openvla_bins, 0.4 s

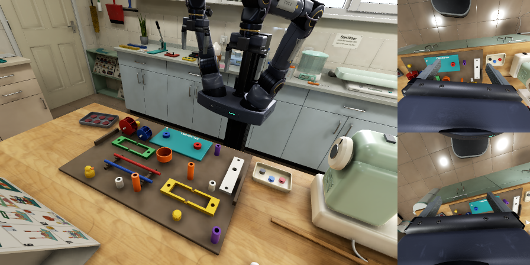R -21 -386 850, -7 83 56, 81 38 -45, 110. L 154 -218 664, -7 83 56, 81 38 -45, 110. Base. Camera 491, 7 -83 -56

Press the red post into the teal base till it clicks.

127 130 127 128 128 128 255 127 129 127 128 128 128 255 201 114 143
